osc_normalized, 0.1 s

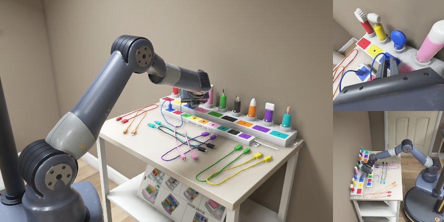R 618 428 50, 17 76 -63, 98 -22 0, 11. Base. Camera 151 -653 481, 29 88 -37, 95 -31 0

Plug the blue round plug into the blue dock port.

[0.000, 0.000, 0.000, 0.000, 0.000, 0.000, 1.00, 0.000, 0.000, 0.000]
